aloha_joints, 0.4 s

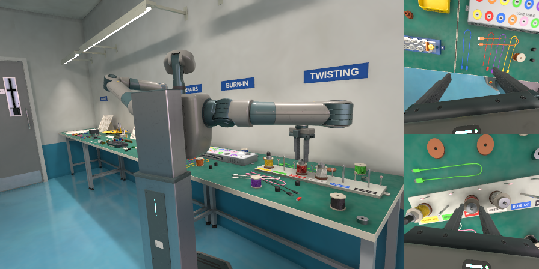R joints 62 86 -64 122 -93 89 -111, 425 -496 100, 0 0 -100, -55 -83 0, 46. L joints -9 118 16 120 117 -81 34, 430 447 283, 0 0 -100, 0 -100 0, 128. Torso joints 665. Base. Camera -865 -707 456, 83 53 -16, 53 -84 -6
[-0.162, 2.065, 0.279, 2.100, 2.041, -1.405, 0.601, 1.00, 1.076, 1.500, -1.111, 2.129, -1.621, 1.561, -1.935, 0.36, 0.665, 0.000, 0.000, 0.000]

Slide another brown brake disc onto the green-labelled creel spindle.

[-0.166, 2.065, 0.279, 2.100, 2.039, -1.402, 0.602, 1.00, 1.213, 1.310, -1.077, 2.072, -1.583, 1.742, -1.835, 0.36, 0.666, 0.000, 0.000, 0.000]
